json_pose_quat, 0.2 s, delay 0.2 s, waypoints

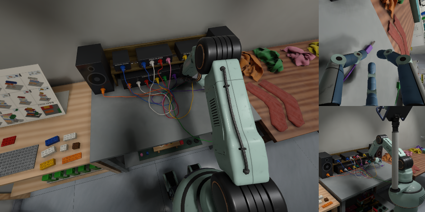R 522 -301 55, -3 -83 -55, -88 -24 41, 25, tips 0 -20 147, 17 11 147, -18 10 147. Base. Head -15 58. Camera 40 192 714, 51 -14 -85, -26 -97 0
{"arm": {"position": [0.522, -0.301, 0.055], "rotation": [0.413, 0.752, -0.457, 0.234], "gripper": 0.025, "thumb": [0.000, -0.020, 0.147], "index": [0.017, 0.011, 0.147], "middle": [-0.018, 0.010, 0.147]}, "base": [0.000, 0.000, 0.000], "head": [-0.262, 1.013]}

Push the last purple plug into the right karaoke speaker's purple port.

{"arm": {"position": [0.520, -0.338, 0.037], "rotation": [0.412, 0.754, -0.455, 0.235], "gripper": 0.024, "thumb": [0.000, -0.020, 0.146], "index": [0.017, 0.010, 0.147], "middle": [-0.017, 0.010, 0.147]}, "head": [-0.260, 1.011]}
